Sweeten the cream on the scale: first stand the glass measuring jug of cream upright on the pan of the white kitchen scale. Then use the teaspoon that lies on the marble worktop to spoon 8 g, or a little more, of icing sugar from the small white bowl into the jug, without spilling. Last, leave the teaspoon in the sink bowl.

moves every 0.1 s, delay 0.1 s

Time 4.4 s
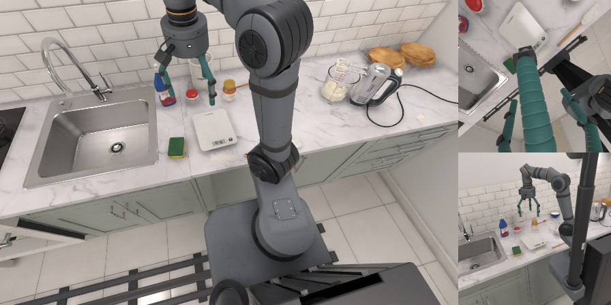C560 R473603363500600500597500524128e514541322

hold
B500496500
B500485500
B500471500
B499458500
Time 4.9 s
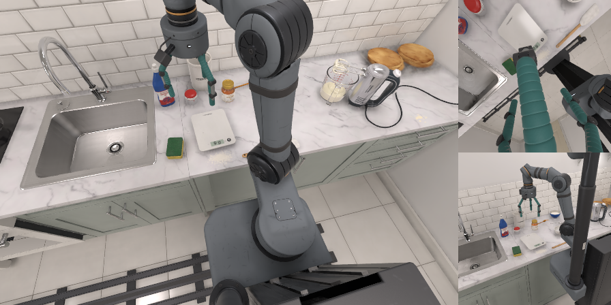C559 R473603363501600500597499524128e514540322

B499448500
B500442500
B500441500
B499444500
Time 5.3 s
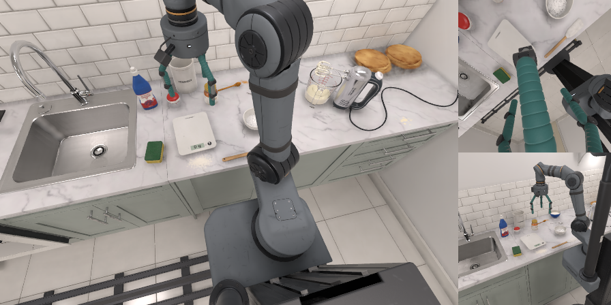C560 R473603363500600500597500524128e514541322

B499450500
B500460500
B500473500
B500487500
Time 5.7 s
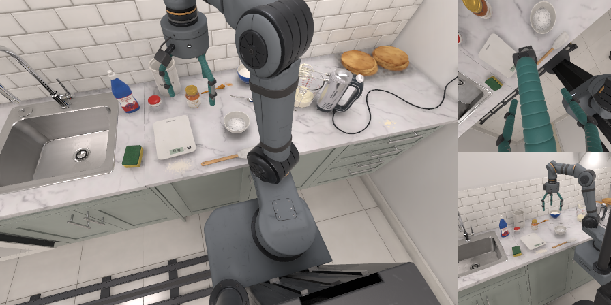C560 R472602362500600500597500524128e513541322

hold
hold
hold
hold
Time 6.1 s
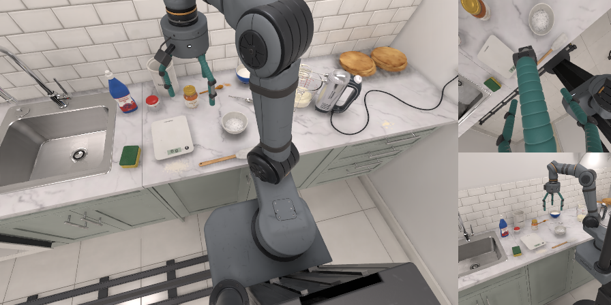C559 R473602363500600500597500524128e515541322

hold
hold
hold
R504502502501503499460
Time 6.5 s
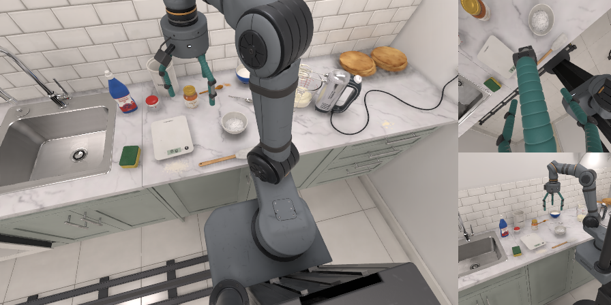C560 R473602363500600500597500524128e514541322

R509505505501506498460
R514507509502510497460
R519510511503513496460
R522512513503515495460
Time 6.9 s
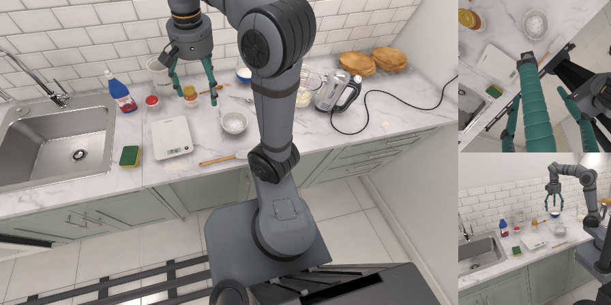C560 R479606366505600503599495510104e516540321

R524513514503516494460
R525513515504517494460
R524513514504517494462
R525512514504517494500
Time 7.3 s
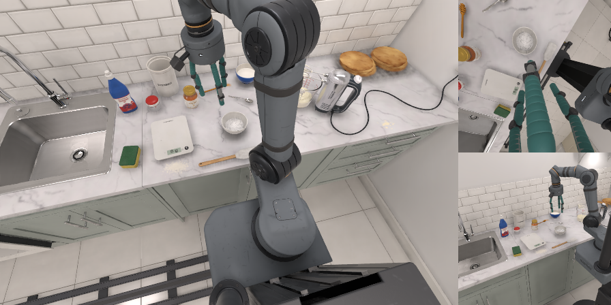C560 R488611371513599505598488487072e516541322

R524512514504517494500
R524513514503517494500
R524513514503516494500
R525513514504516494500
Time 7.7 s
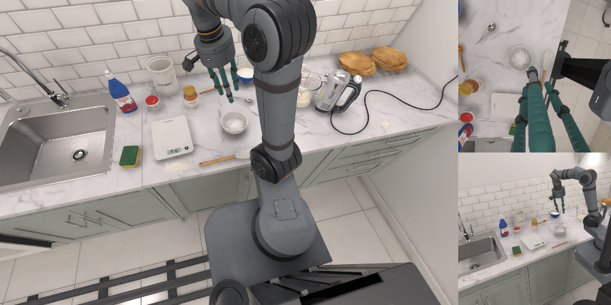C560 R499616378523597505590480461048e516541326

R525513514504517494500
R524512514504517494500
R524512514504517494500
R524513513504516494500
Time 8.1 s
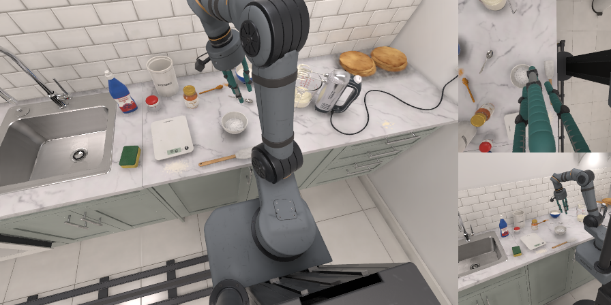C560 R509622384533594503575475438048e515543331

R524513514504516494500
R524513513504517494500
R524512513504517494500
R524512513504516495500
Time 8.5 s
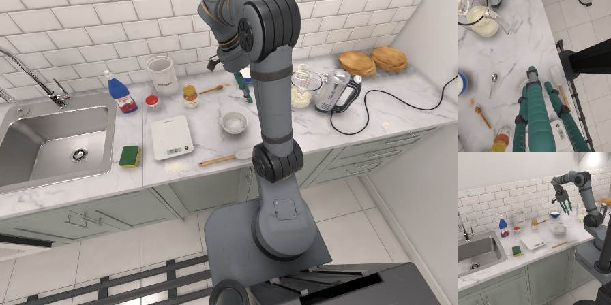C560 R522629390543590497551473418048e515547341

R524513514504516495500
R524513514504516494500
R524513514504517494500
R524513513504517494500
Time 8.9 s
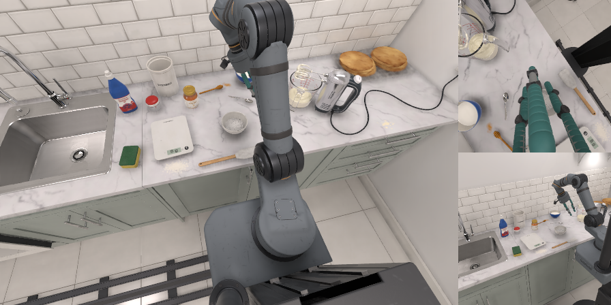C560 R531634396548587491529474408048e515551348

R524512513504516494500
R524512513504516494500
R524513514504516494500
R524513514504516494500
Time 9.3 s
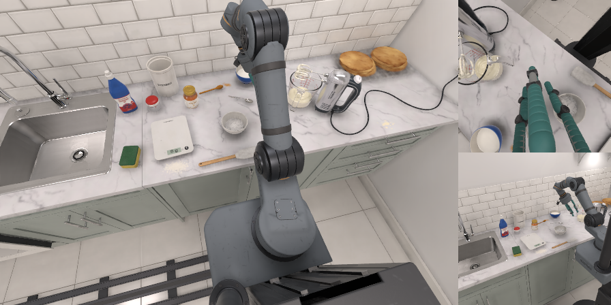C560 R543640402553583481499479402048e518562362

R523513513504516494500
R523513513504517494500
R523512513504516494500
R522512513504515494500
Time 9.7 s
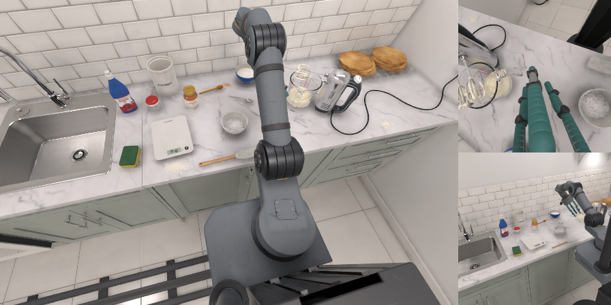C560 R552645407554580473475484405048e521571370

R519511512503513495500
R514508509502509496500
R509505505502506497500
R505502502
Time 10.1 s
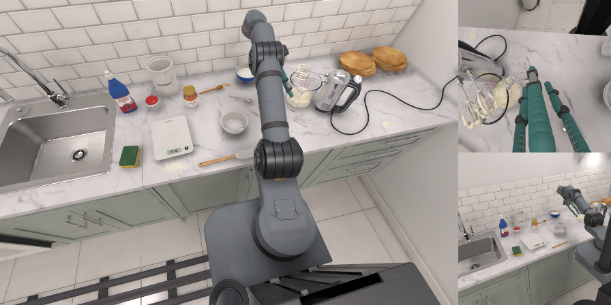C560 R559649411553578466457490410048e525586377

hold
hold
hold
R499500501500500500500
hold
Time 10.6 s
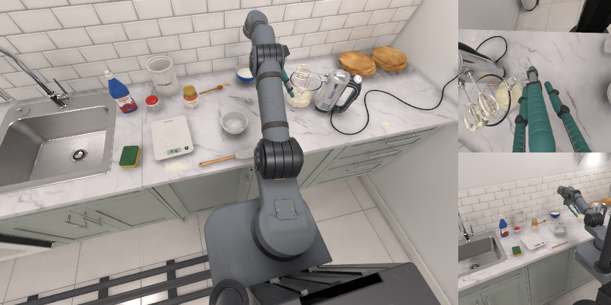C560 R560649412553577466456491411048e525588378

R503503501
R509509502
R516516502500501500500
R520521502
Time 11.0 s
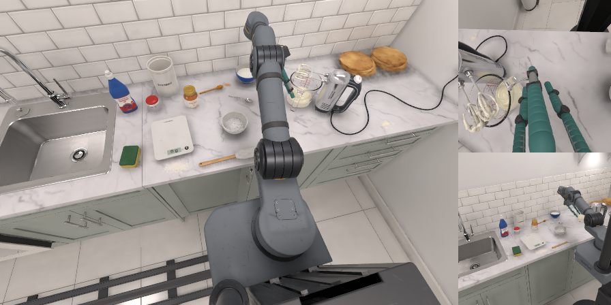C559 R562651412553577466456491411048e526590379

R520523500
R518522497
R516520494
R514520493
